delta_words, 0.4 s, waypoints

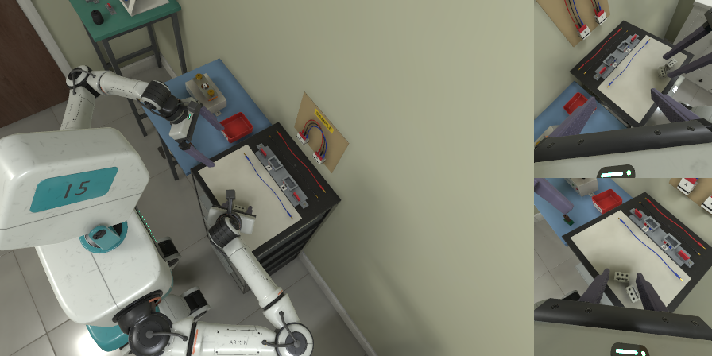R -2 1066 392, 13 82 56, 97 0 -22, 62. L -86 987 575, 57 82 -9, -16 0 -99, 128. Base. Camera 1128, 8 90 42, 100 -8 0

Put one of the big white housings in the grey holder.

R right 3 down 29 away 11 tipaway 0 L right 0 B500500500
